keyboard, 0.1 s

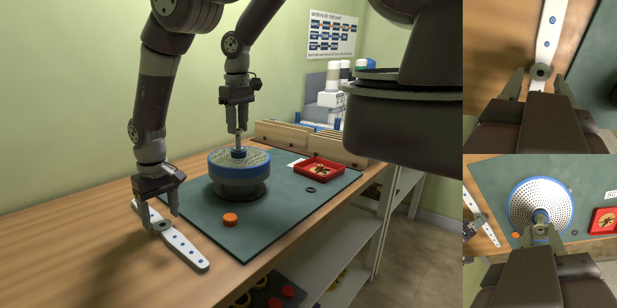R 12 192 712, -1 100 1, 74 0 67, 33. L -187 364 528, 0 100 0, 74 0 67, 64. Base. Camera 1266, -1 36 93, 100 3 0

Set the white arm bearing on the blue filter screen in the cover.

R> x10
